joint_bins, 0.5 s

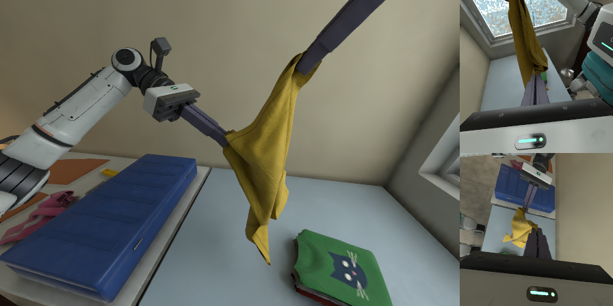R joints 126 29 -69 71 118 -93 -32, 476 -57 1358, 30 57 -76, 95 -8 31, 3. L joints 90 40 -54 79 131 -89 -48, 473 83 1212, -13 -83 -54, -99 17 -1, 3. Torso joints 348. Base. Head 10 28. Camera 160 16 1346, 87 15 -47, 17 -98 0

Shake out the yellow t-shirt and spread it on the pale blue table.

130 132 124 150 119 126 134 1 169 139 119 142 101 111 145 0 129 128 128 128 128 128
